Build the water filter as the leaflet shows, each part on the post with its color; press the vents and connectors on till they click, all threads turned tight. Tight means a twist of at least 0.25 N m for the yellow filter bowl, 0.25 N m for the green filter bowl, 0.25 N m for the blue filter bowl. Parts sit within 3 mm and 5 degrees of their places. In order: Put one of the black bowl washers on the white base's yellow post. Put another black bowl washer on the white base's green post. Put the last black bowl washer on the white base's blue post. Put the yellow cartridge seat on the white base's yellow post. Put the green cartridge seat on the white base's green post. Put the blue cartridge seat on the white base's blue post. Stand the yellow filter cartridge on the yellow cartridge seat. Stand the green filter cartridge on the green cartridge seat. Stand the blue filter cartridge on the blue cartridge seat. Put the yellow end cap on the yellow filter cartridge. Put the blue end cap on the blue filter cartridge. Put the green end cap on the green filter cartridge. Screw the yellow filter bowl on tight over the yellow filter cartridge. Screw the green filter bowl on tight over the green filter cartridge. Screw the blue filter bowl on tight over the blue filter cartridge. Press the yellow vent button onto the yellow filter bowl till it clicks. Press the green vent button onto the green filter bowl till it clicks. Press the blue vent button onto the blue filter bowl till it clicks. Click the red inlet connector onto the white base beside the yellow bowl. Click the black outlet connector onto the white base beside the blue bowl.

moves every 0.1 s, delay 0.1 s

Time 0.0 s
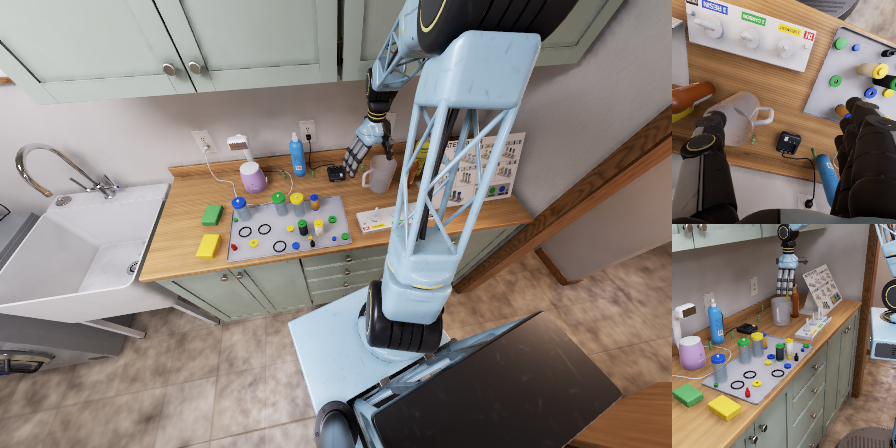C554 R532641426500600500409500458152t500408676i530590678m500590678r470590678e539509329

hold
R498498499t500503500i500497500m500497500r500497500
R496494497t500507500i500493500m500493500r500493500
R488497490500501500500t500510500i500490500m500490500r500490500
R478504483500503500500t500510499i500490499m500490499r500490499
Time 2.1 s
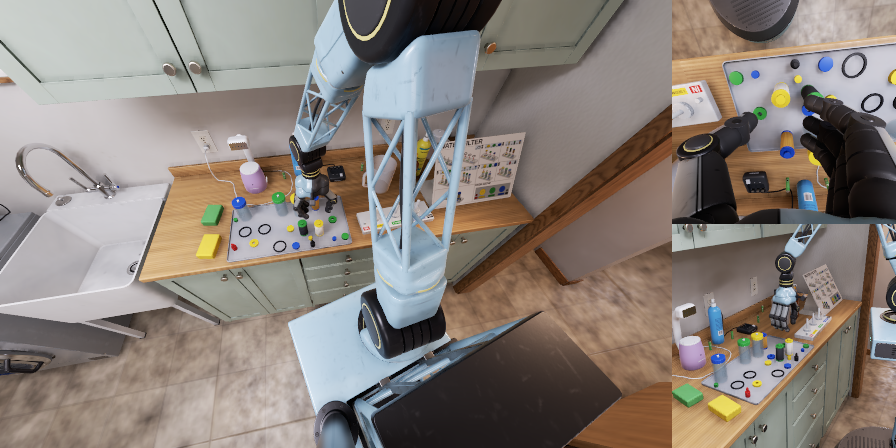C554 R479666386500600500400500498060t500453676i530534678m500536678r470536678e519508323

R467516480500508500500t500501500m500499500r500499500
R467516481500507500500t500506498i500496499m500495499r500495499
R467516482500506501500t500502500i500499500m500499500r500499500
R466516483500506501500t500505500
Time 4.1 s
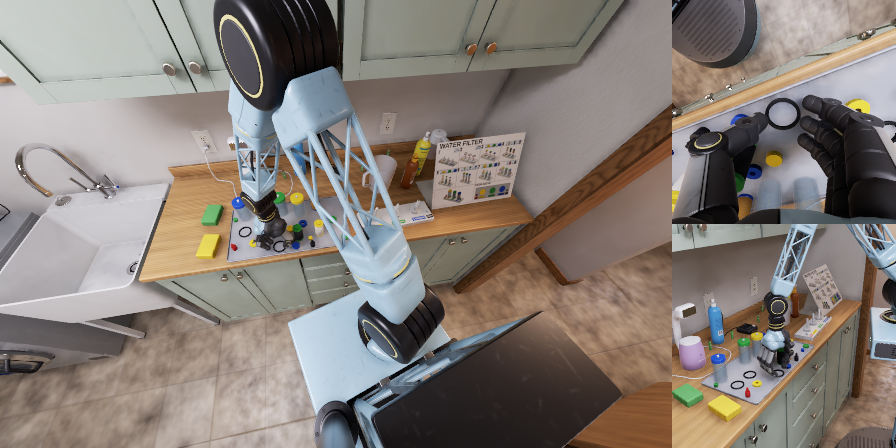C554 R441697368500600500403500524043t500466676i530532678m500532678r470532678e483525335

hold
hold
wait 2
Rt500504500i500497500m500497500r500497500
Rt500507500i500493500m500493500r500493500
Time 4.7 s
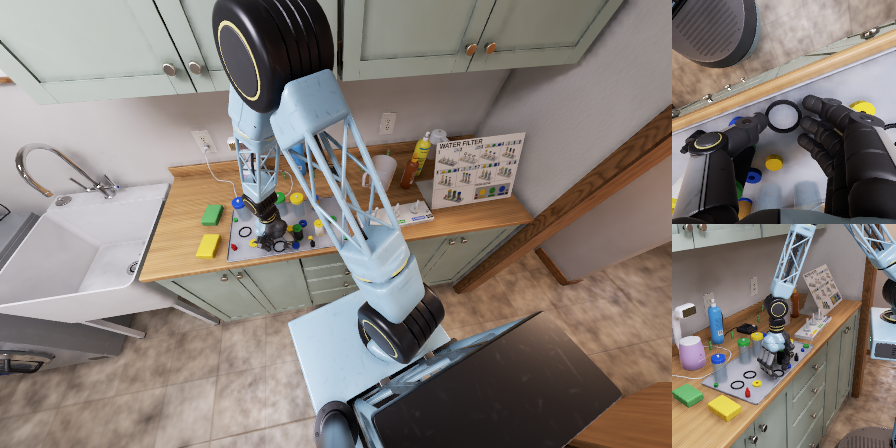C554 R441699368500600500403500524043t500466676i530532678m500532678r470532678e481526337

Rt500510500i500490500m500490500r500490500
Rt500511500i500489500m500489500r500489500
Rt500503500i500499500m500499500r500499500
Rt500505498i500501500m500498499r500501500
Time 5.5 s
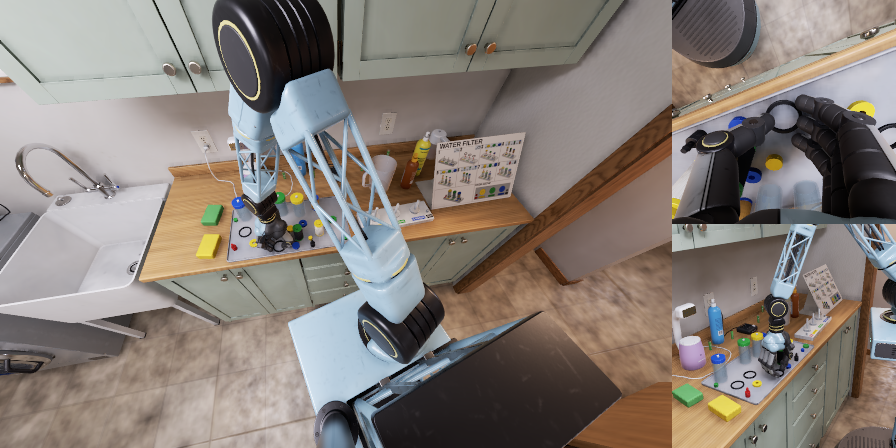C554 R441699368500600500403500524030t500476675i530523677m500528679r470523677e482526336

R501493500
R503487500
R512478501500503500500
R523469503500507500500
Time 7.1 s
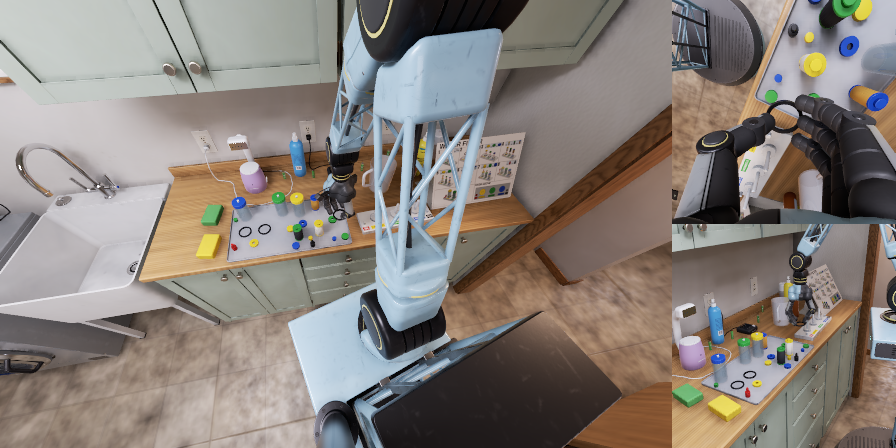C554 R507667387499600500446500584030t500476675i530523677m500529679r470523677e522506319

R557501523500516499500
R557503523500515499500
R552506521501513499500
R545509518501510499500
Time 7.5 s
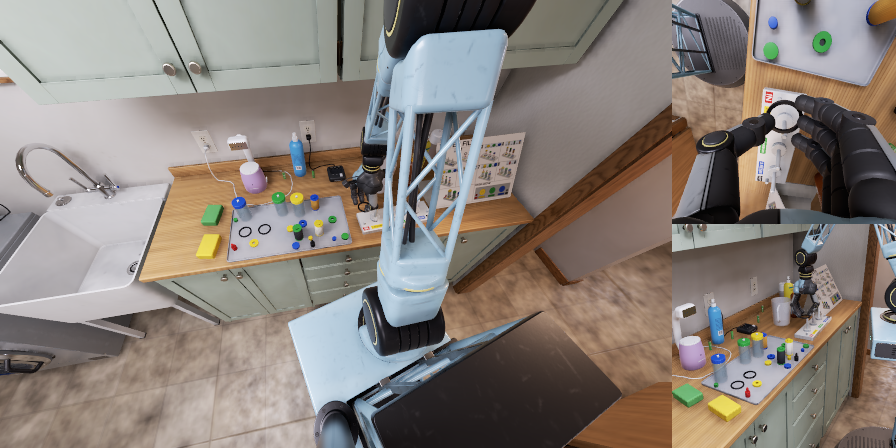C554 R532668398499600499468500595030t500476675i530523677m500529679r470523677e528508326

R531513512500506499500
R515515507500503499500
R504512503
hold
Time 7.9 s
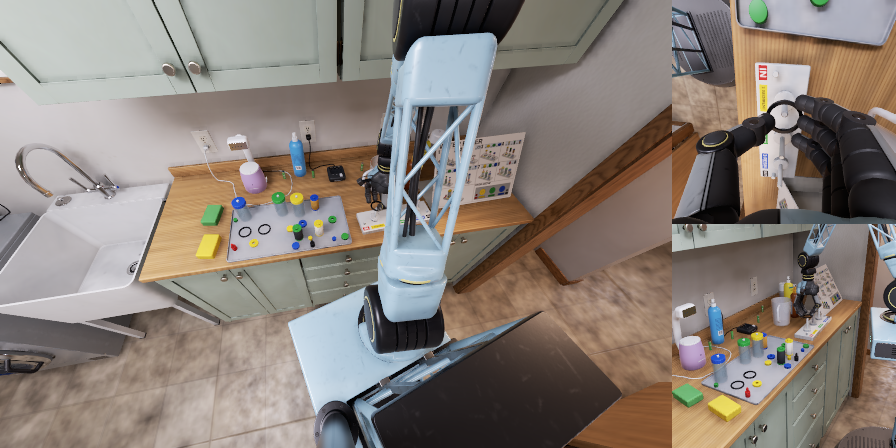C554 R543674403500600499476501597030t500476675i530523677m500529679r470523677e531512334

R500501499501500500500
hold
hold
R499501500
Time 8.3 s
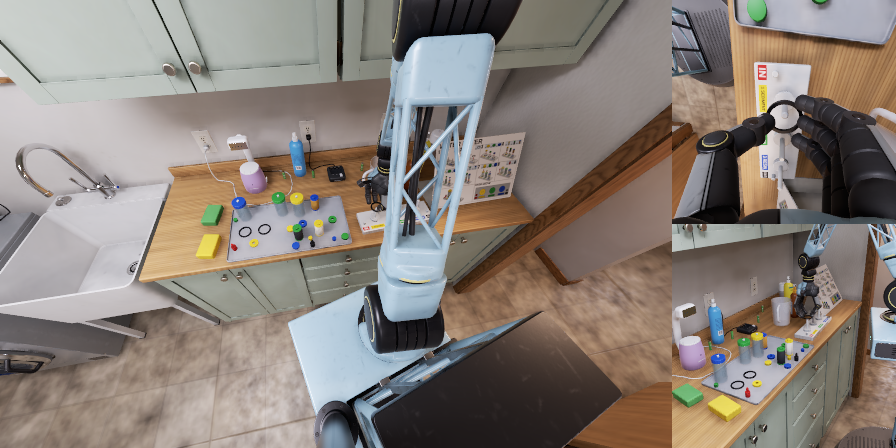C554 R543675403500600500476500597030t500476675i530523677m500529679r470523677e531512336

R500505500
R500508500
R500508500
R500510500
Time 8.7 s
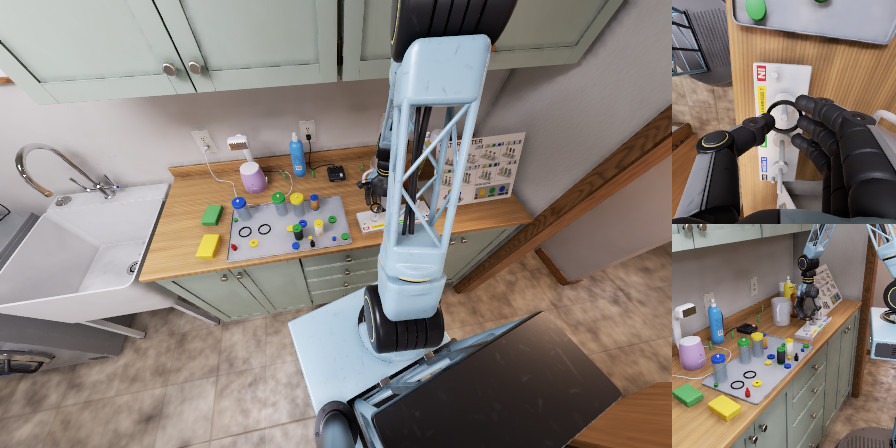C554 R543677403500600500476500597030t500476675i530523677m500529679r470523677e531513337

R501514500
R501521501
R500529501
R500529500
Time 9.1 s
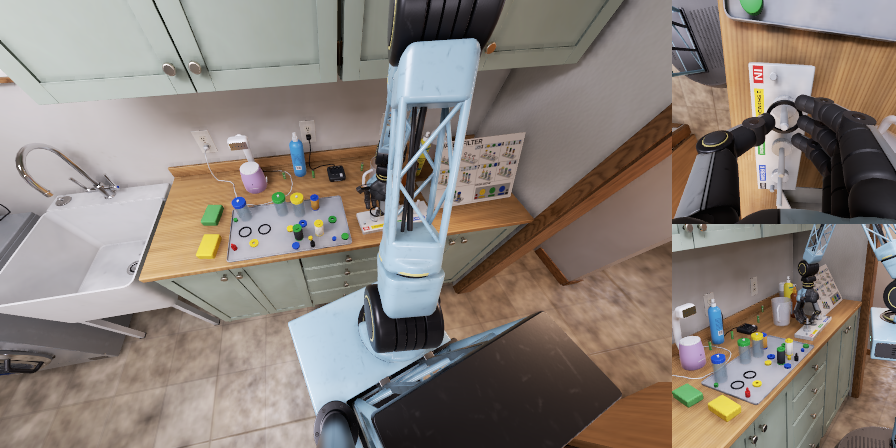C554 R543685403500600500476500597030t500476675i530523677m500529679r470523677e531516343

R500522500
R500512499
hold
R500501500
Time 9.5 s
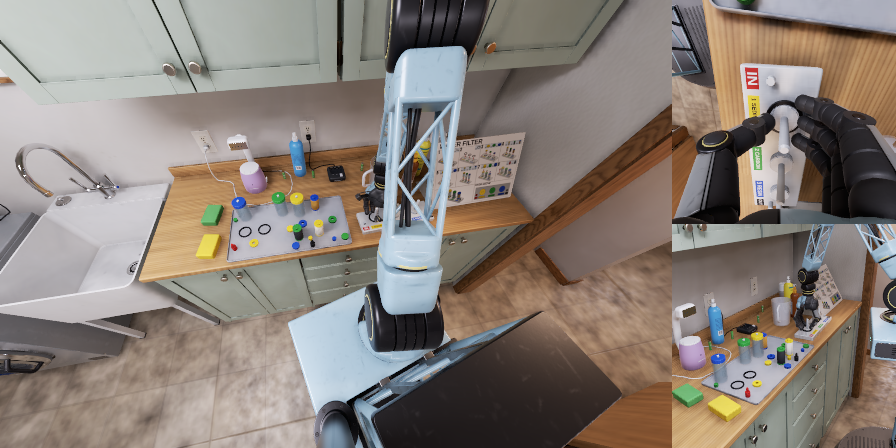C554 R543693403500600500476500597030t500476675i530523677m500529679r470523677e532521351

hold
hold
R500500500t500502499i500501500m500495498r500501500
Rt500496501i500505501m500499499r500505501e496500500
R500500500t500491501i500509501m500502499r500509501
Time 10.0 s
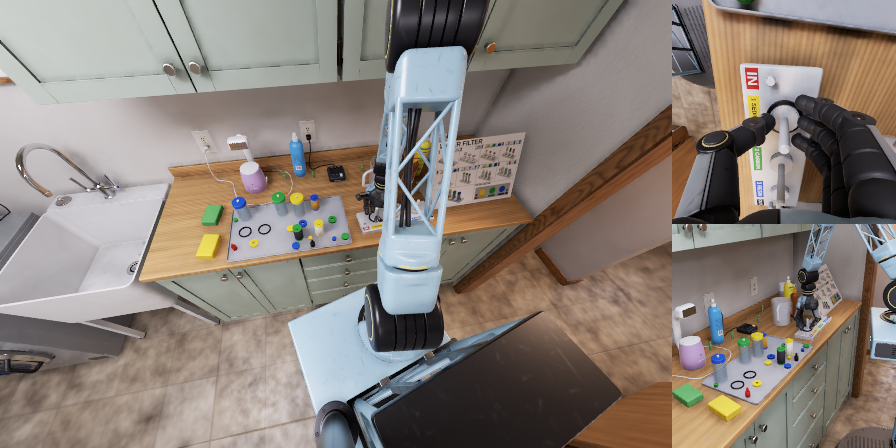C554 R543693403500600500476500597030t500476675i530523677m500529679r470523677e532521351

Rt500490501i500509501m500504500r500509501
Rt500490501
Rt500495500
Rt500498500
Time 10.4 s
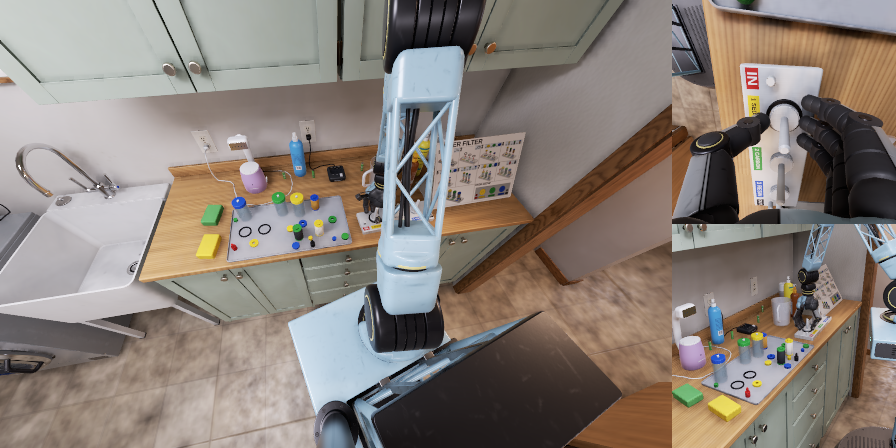C554 R543693403500600500476500597041t500467675i530531678m500531678r470532678e531521351

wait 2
R500499500
R499491500
R498479500
R490467499
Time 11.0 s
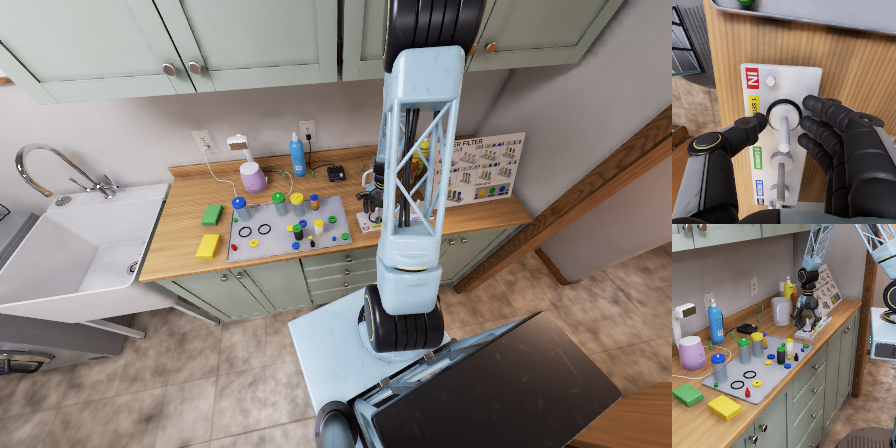C554 R543692403500600500476500597044t500465676i530532678m500532678r470532678e531520350

R478459498
R462464496
R446477495
R437490494
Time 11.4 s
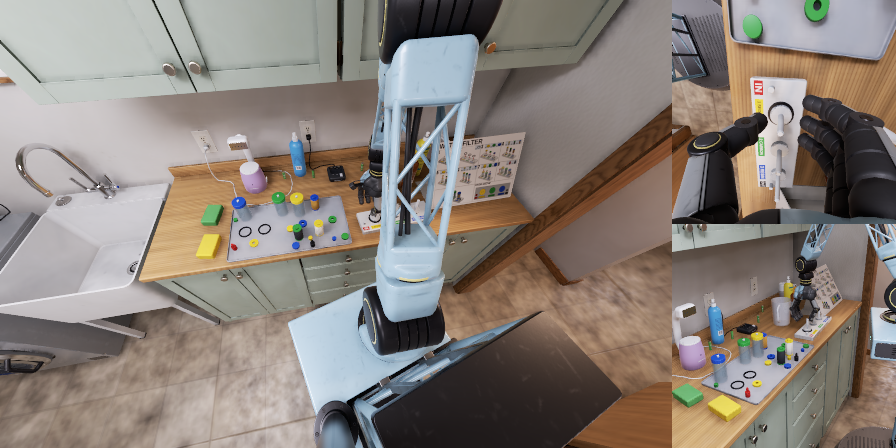C554 R534676402500600501476499597044t500465676i530532678m500532678r470532678e526513336

R434496494
R435498494500501500500
R435497494
R434496494
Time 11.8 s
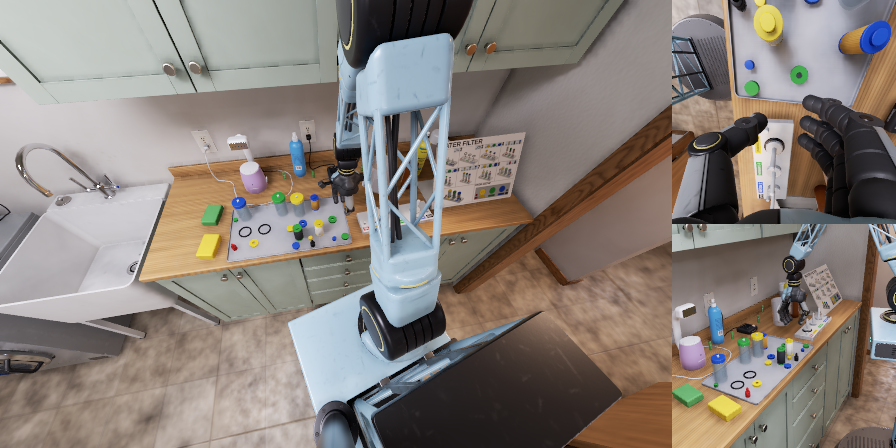C554 R506673399501600500477500597044t500465676i530532678m500532678r470532678e514511330

R434496493
R434495494500501501500
R435494494
R435494494
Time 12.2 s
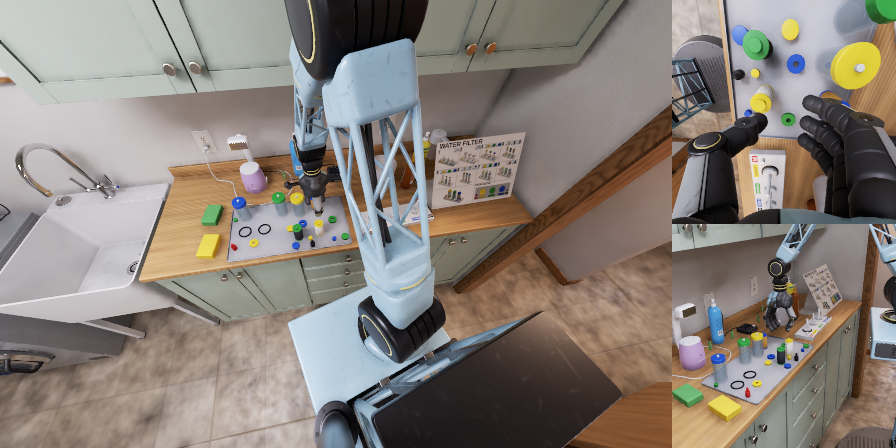C554 R477671396501600500478500598044t500465676i530532678m500532678r470532678e503513327

R435495494
R434498494
R435502494
R438510495500501501500
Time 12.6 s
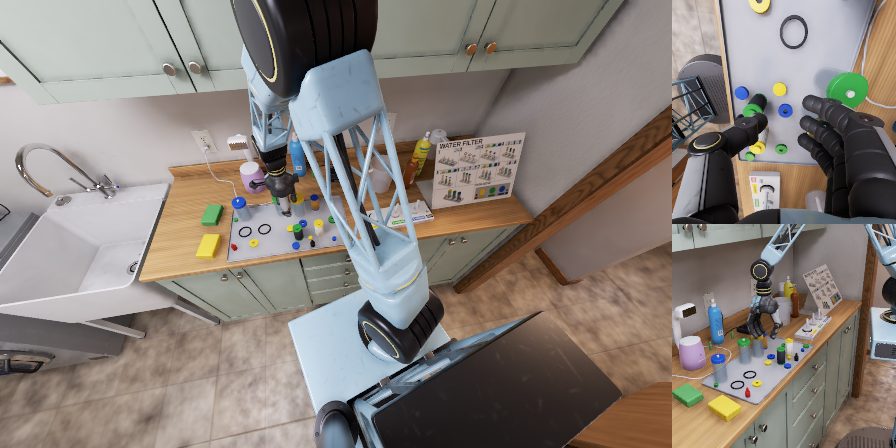C554 R448669393501600500478500598044t500465676i530532678m500532678r470532678e491517326

R442520495
R455531496
R474540497
R489540499
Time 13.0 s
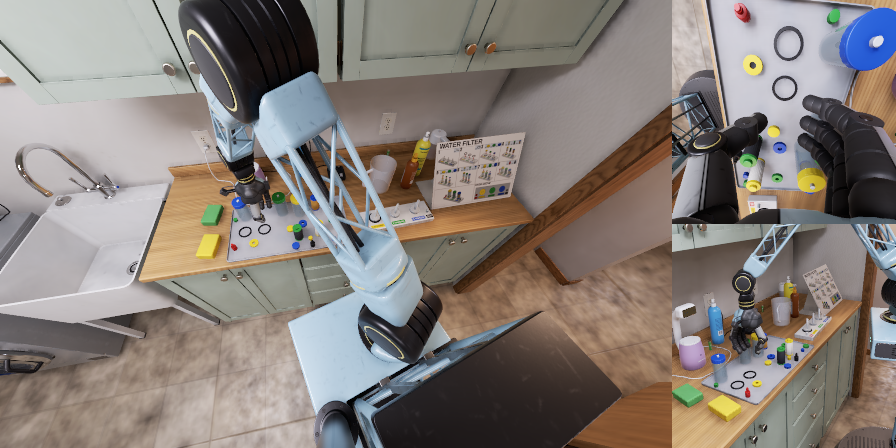C554 R424677390501600500479500598044t500465676i530532678m500532678r470532678e476526329

R498534501
R501522501
R502509500
hold
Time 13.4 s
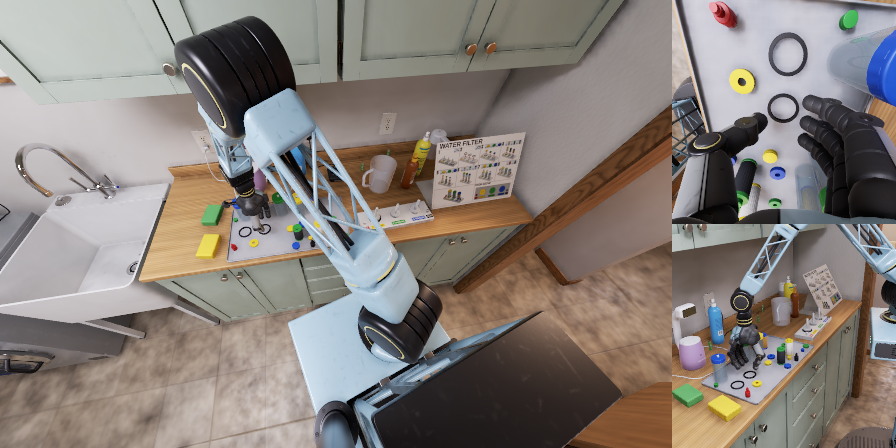C554 R420692390501600500479500598044t500465676i530532678m500532678r470532678e468534334

hold
R500502500
R501509499
R501516499
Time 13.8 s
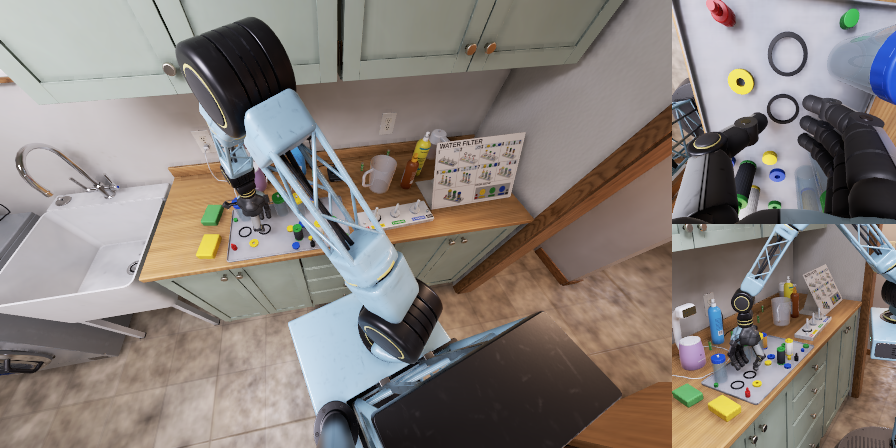C554 R420692390500600500479500598044t500465676i530532678m500532678r470532678e468534334

R501517500
R500512500
R500506499
hold
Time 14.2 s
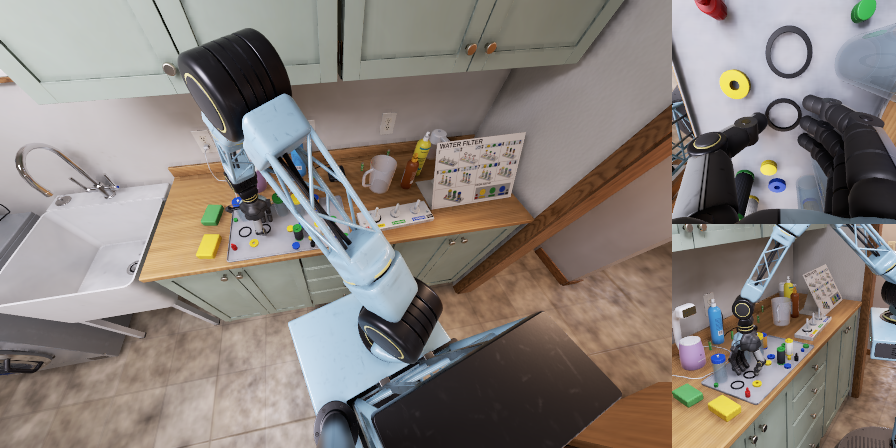C554 R421699390500600500479500598044t500465676i530532678m500532678r470532678e466537337

hold
hold
Rt500503500i500496500m500496500r500496500
Rt500506500i500493500m500493500r500493500
R500499501t500509500i500490500m500490500r500490500
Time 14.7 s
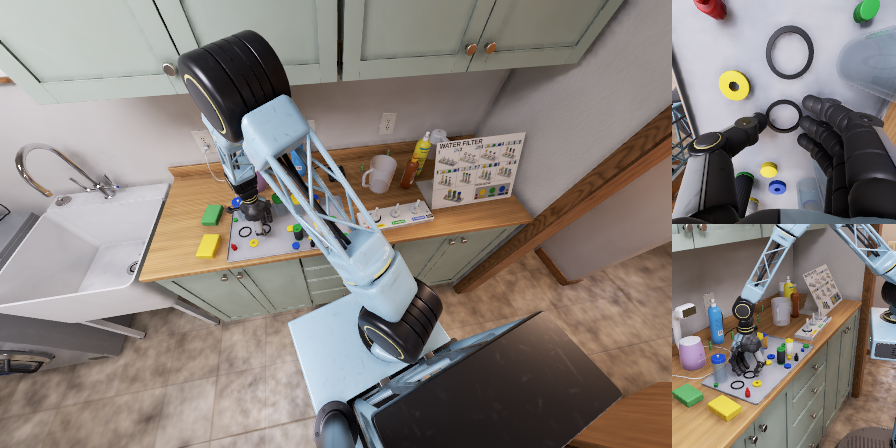C554 R421699390500600500479500598041t500466676i530531678m500531678r470531678e465538337

Rt500511500i500489500m500489500r500489500
Rt500501500i500499500m500499500r500499500
Rt500504498i500500499m500498498r500500499
Rt500506498i500500499m500496498r500500499
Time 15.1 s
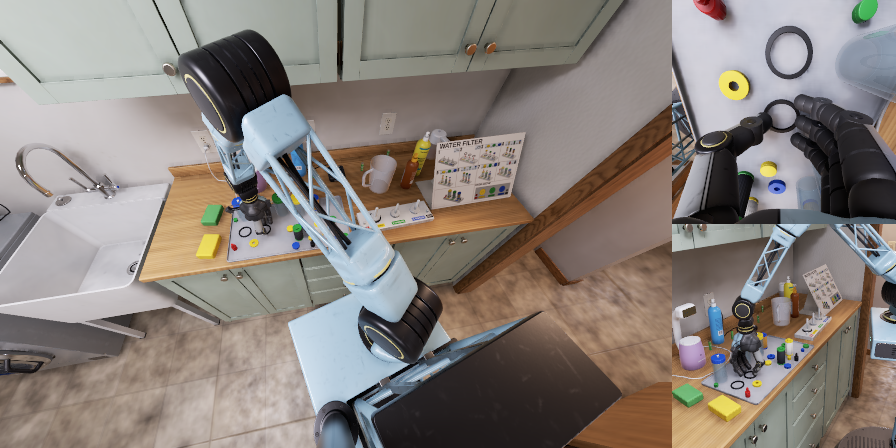C554 R420699390500600500479500598031t500472676i530522678m500526679r470522678e465537337

Rt500507498
Rt500506498
R500499500
R500498500m500494498
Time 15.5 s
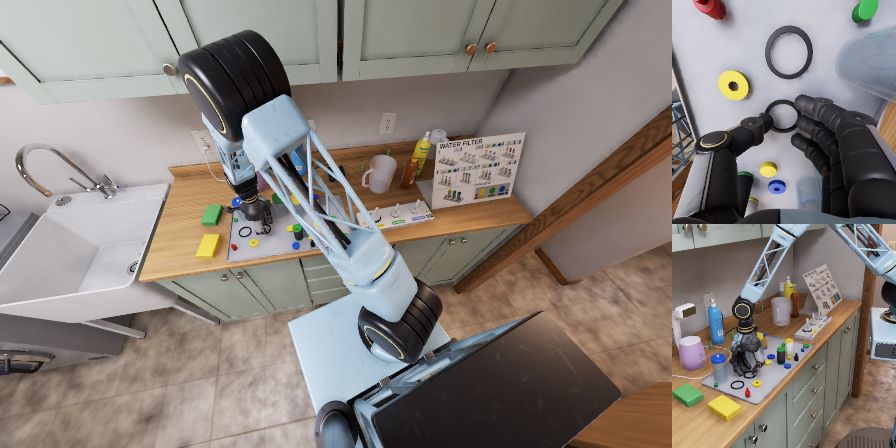C554 R421699390500600500479500598031t500473675i530522677m500527679r470522677e465537337

R500497500
R500493500
R500486500
R501475499
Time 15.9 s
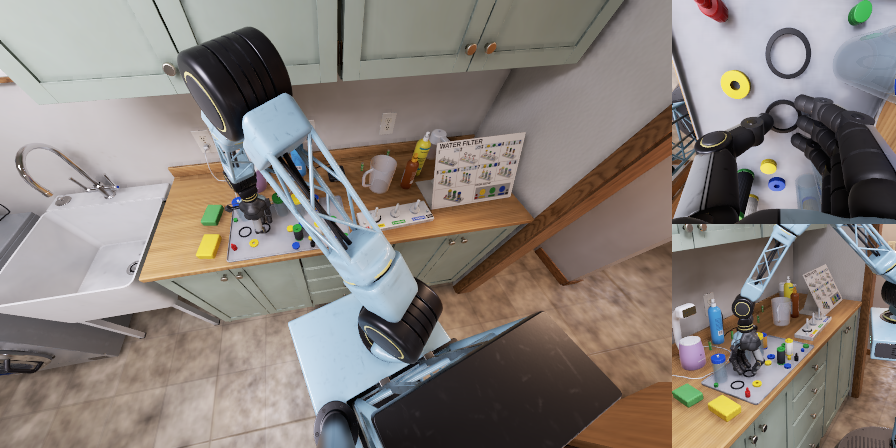C554 R420696390500600500479500598031t500474675i530522677m500528679r470522677e466537336

R501463499
R508455500
R521452500
R537458500
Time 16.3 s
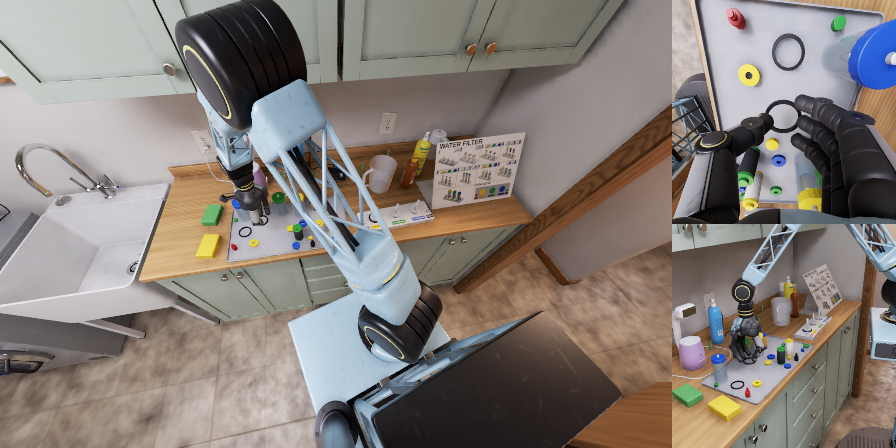C554 R423680390500600500479499598031t500474675i530522677m500528679r470522677e473528330

R551469500
R560481502
R564489505
R565494507499499499500
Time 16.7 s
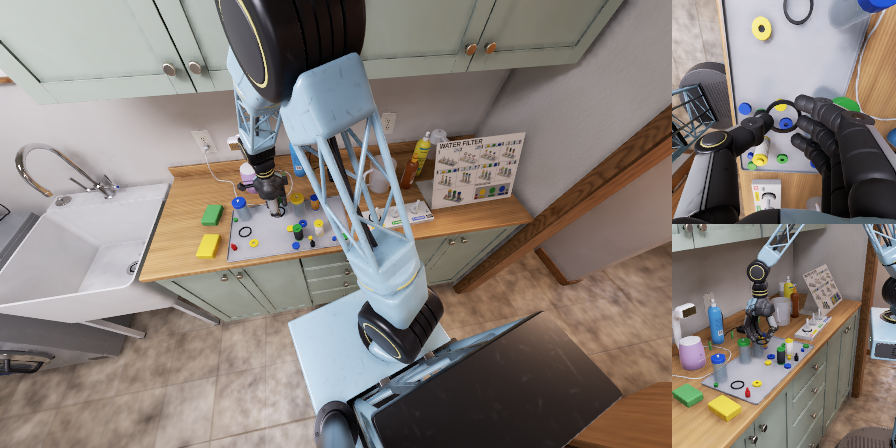C554 R446668390499600501479499598031t500474675i530522677m500528679r470522677e490517324

R565496508
R565497508
R565498508
R565499509
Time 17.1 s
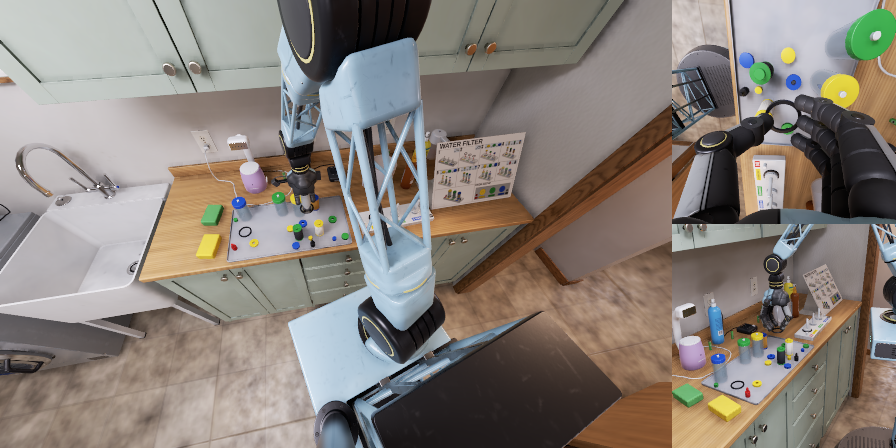C554 R474666394499600500478500598031t500474675i530522677m500528679r470522677e504511323

R565499510500499499500e521496501
R565500509e519497502
R565500509
R565500510
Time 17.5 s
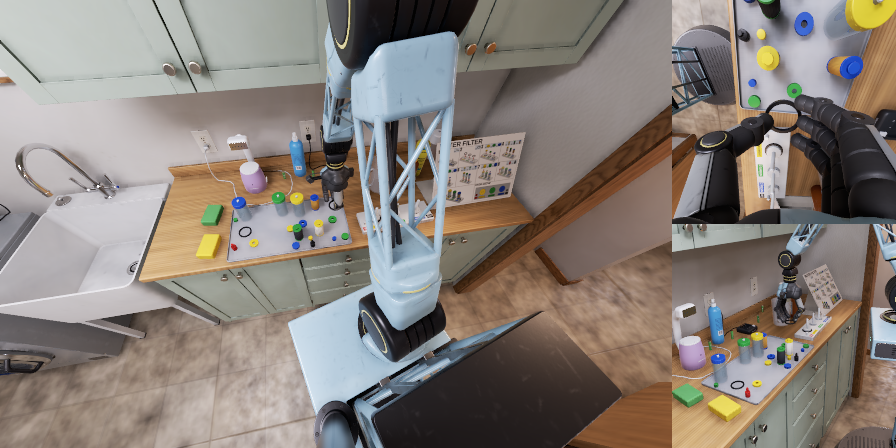C554 R503666398499600500477500597031t500474675i530522677m500528679r470522677e514509324

R565501510
R565502510
R565502510
R565503509500499499500
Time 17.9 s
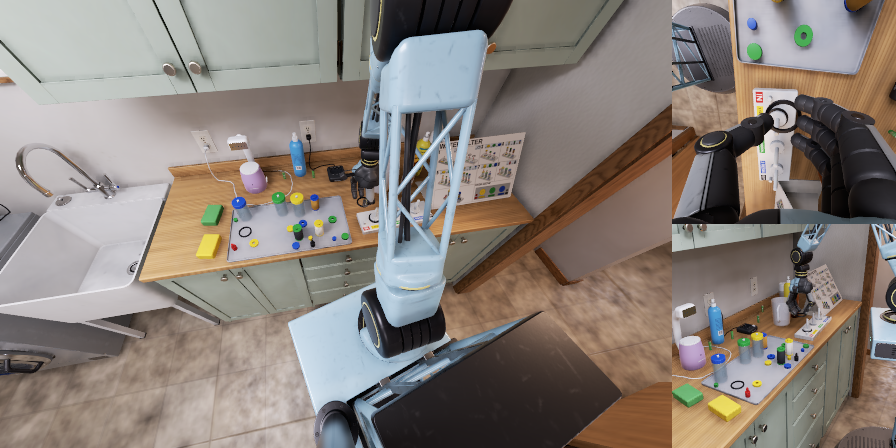C554 R532666403499600500477500597031t500474675i530522677m500528679r470522677e524509328

R564504509
R560507509
R553509508
R539512506
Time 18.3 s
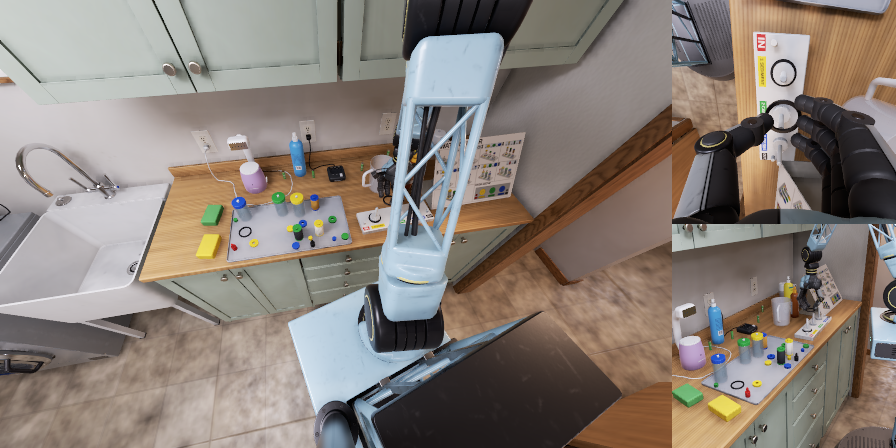C554 R559669407500600500476500597031t500474675i530522677m500528679r470522677e534512335

R520514503
R507512501
hold
hold
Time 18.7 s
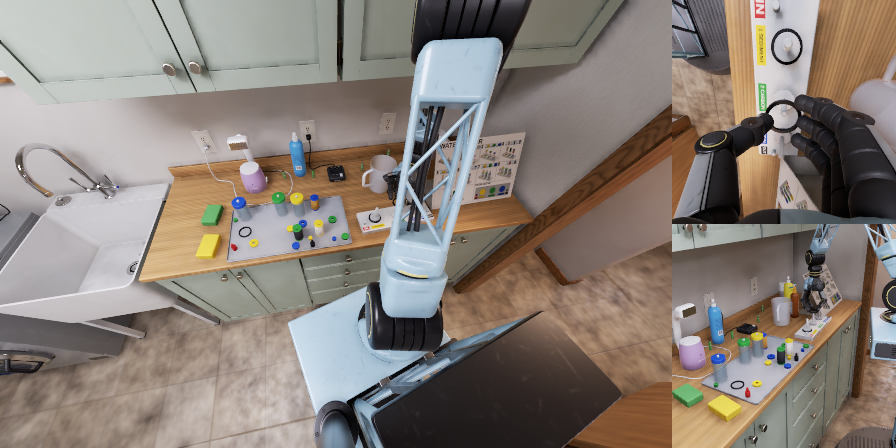C554 R567674409500600500476500597031t500474675i530522677m500528679r470522677e539515341

R499500500500500500500
R499500500
R500502500
R500505500
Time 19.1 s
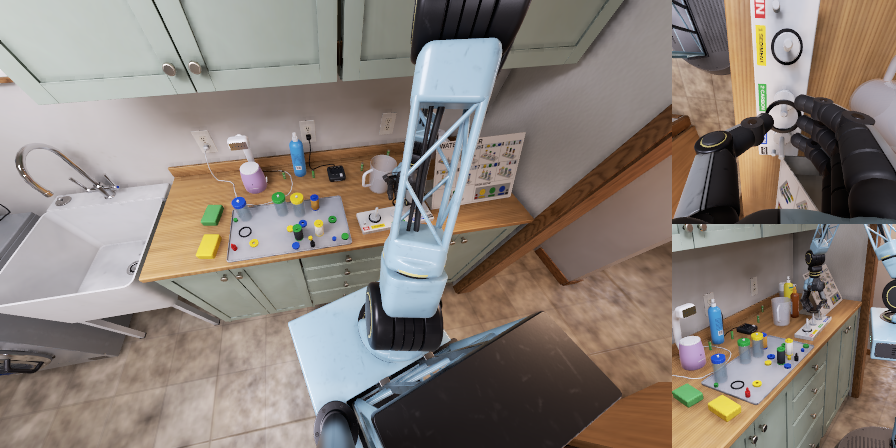C554 R567674409500600500476500597031t500474675i530522677m500528679r470522677e539515342

R499507500
R500507500
R500509500
R500514500
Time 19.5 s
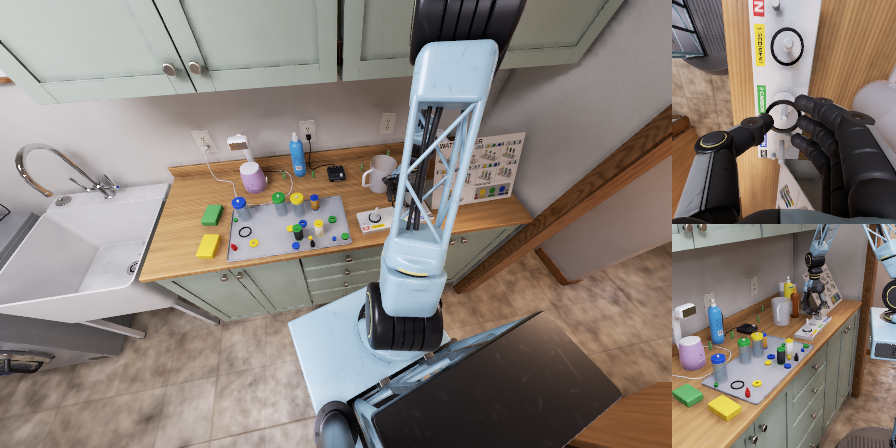C554 R567677409500600500476500597031t500474675i530522677m500528679r470522677e539516344

R500522500
R500530501
R499530501
R499523500
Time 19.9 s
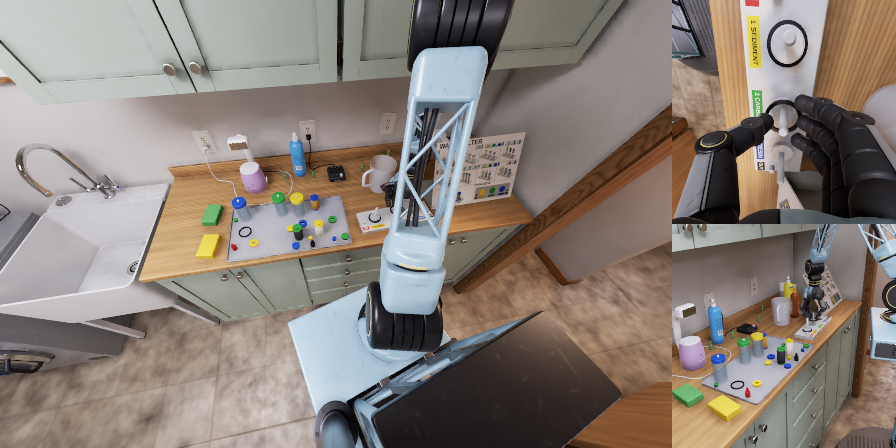C554 R567688409500600500476500597031t500474675i530522677m500528679r470522677e540521351

R500513499
R500505499
hold
hold
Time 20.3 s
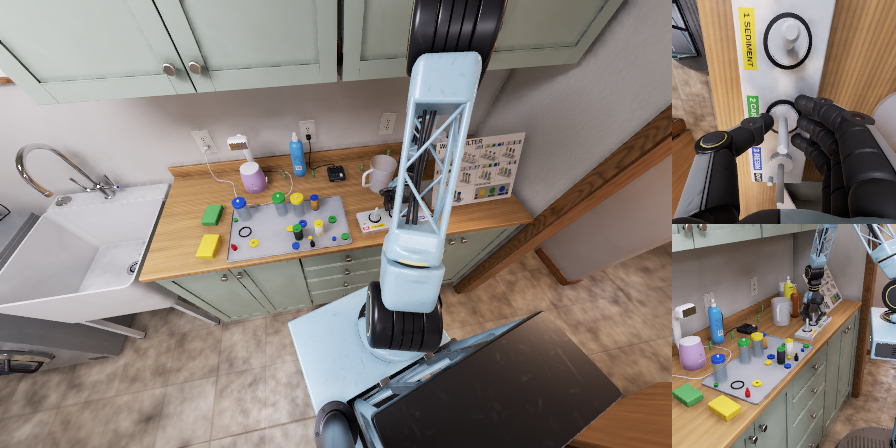C554 R566693409500600500476500597031t500474675i530522677m500528679r470522677e542525356

Rt500503499i500501500m500494498r500501500
Rt500498500i500505500m500498499r500505500
Rt500493501i500509501m500503499r500509501
Rt500492501i500510501m500504499r500509501
Rt500492501m500505500
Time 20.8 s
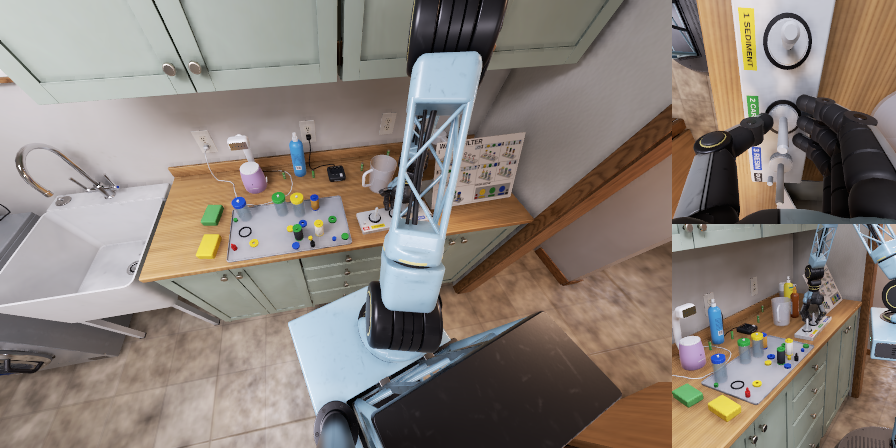C554 R566693409500600500476500597033t500472675i530526677m500528678r470526677e542524356

Rm500503500
Rt500498500i500501500r500502500
hold
R500499500
hold
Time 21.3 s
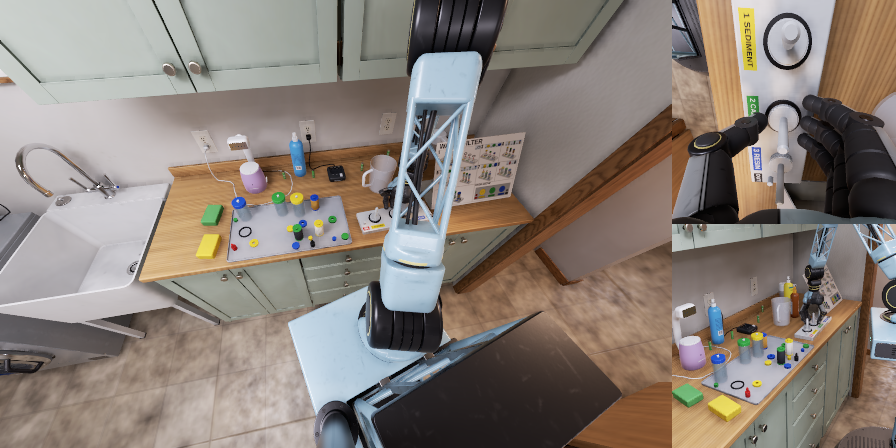C554 R566693409500600500476500597044t500465676i530532678m500533678r470532678e542525356

R500493500
R500481500
R494468498500499500500e487483476
R484457494500497500500
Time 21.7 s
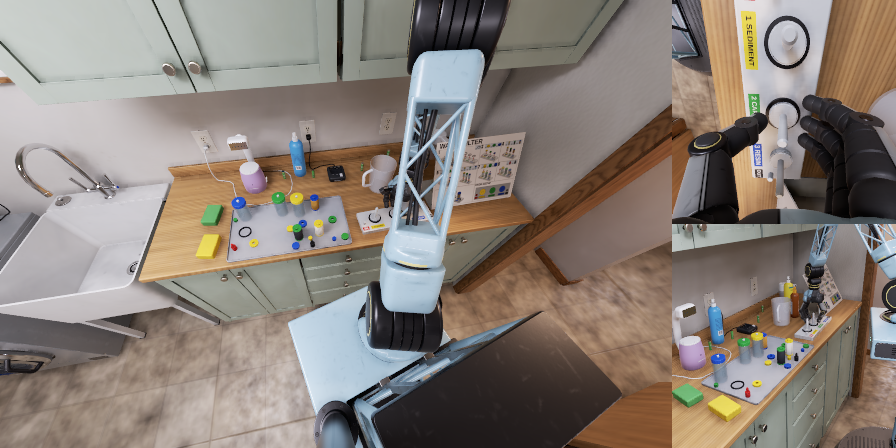C554 R566689409500600500476500597044t500465676i530532678m500533678r470533678e541522352

R469457490500494500500
R455466484500491500500
R444477482499489500500
R439487480499487500500
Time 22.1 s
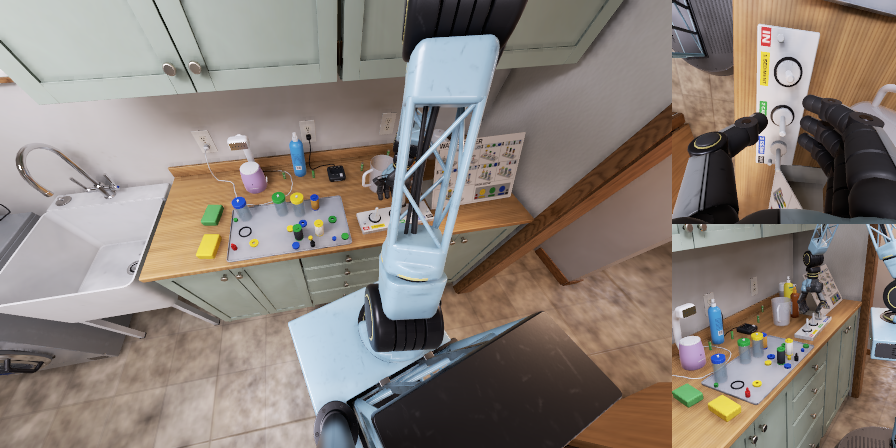C554 R554672405500600501468499595044t500465676i530532678m500533678r470533678e533512336

R438494479499485500500
R439498479499485500500
R438501480500485501500
R438503479500484501500
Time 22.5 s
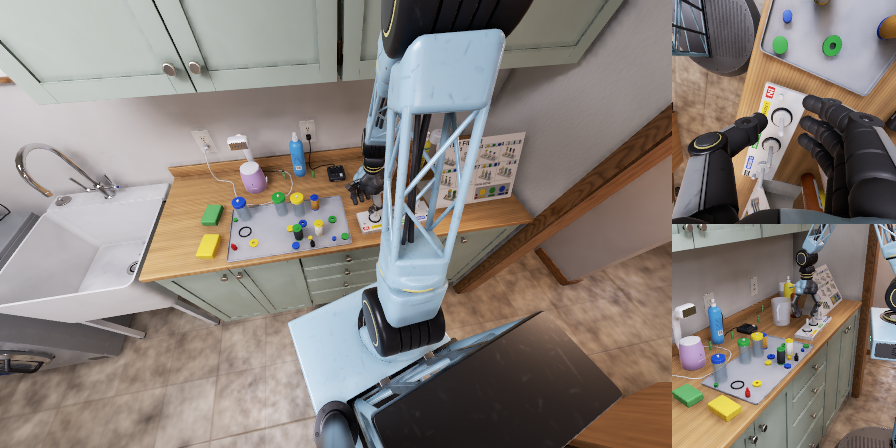C554 R527668395501600500449500586044t500465676i530532678m500533678r470533678e526508324

R439504480499483501500
R438506481499482501500
R437507482500482501500
R437507482500482501500
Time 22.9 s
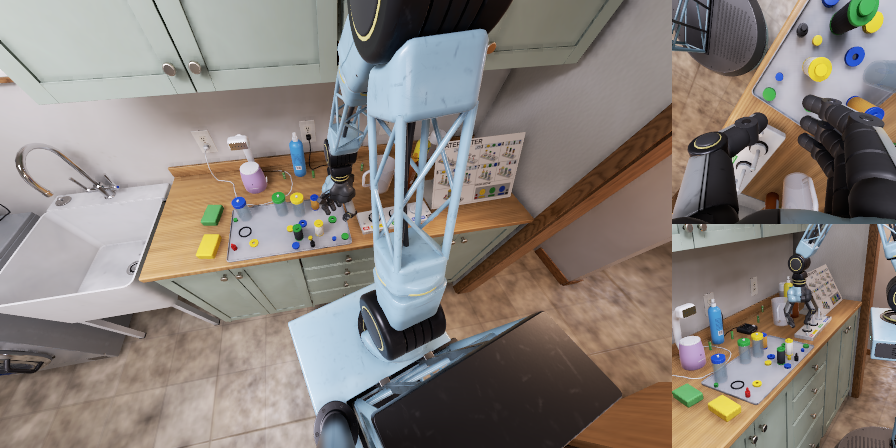C554 R500670386501600500428500570044t500465676i530532678m500533678r470533678e519507321

R437507484500482501500
R436507487500482501500
R436508490499483501500
R436508492499483501500
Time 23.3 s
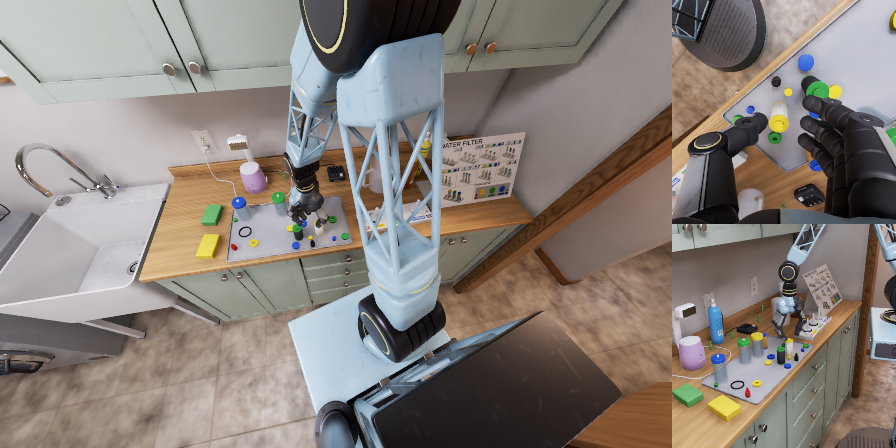C554 R472673379501600500412500548044t500465676i530532678m500533678r470533678e508510322

R436509495500483501500
R435509499500483501500
R436510504500484501500
R437511510500485501500e465522517
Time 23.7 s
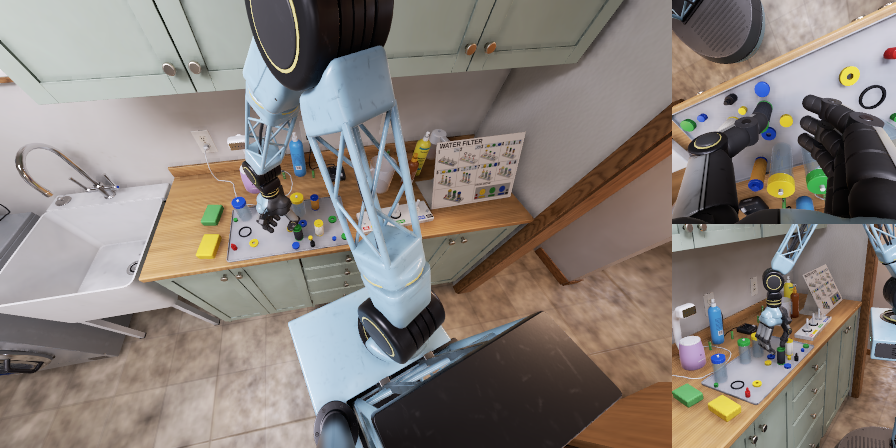C554 R444677376501600500403501523044t500465676i530532678m500533678r470533678e495516328

R438512514500486501500
R438513516500487501500
R443516517501489501500
R450519516501490501500
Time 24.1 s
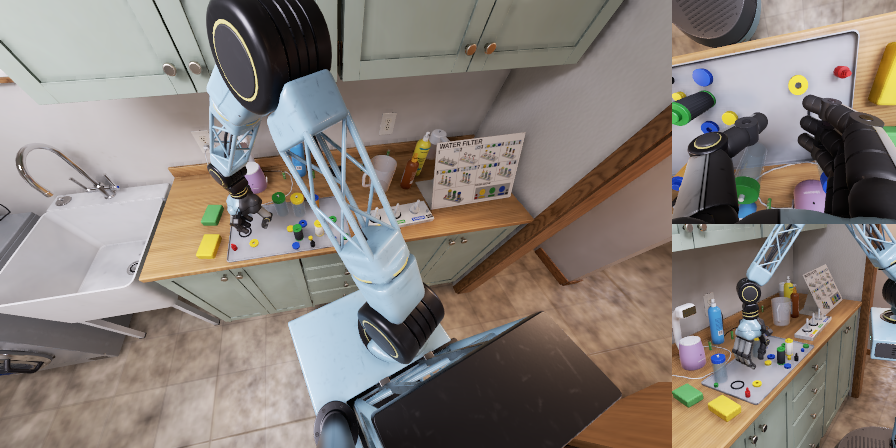C554 R416682381501600499400501502044t500465676i530532678m500533678r470533678e479528336

R464519511501493501500
R482519507
R494514503
R499506501500500501500
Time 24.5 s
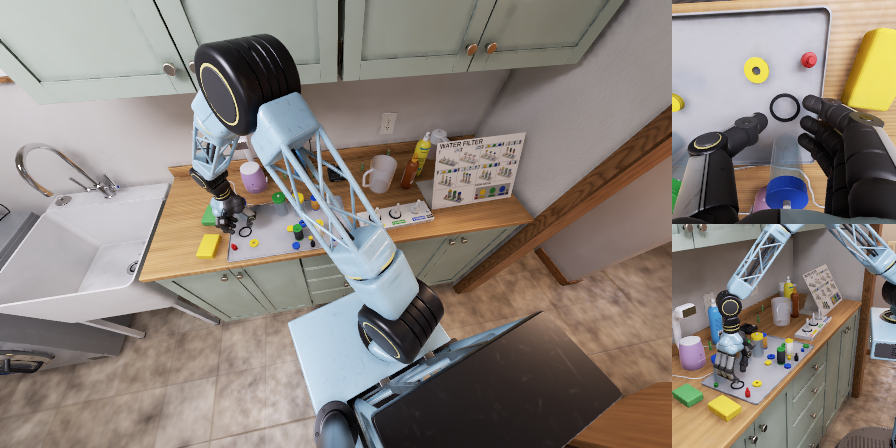C554 R400690385501600500400501491044t500465676i530532678m500533678r470533678e468539342

hold
hold
hold
R501500500
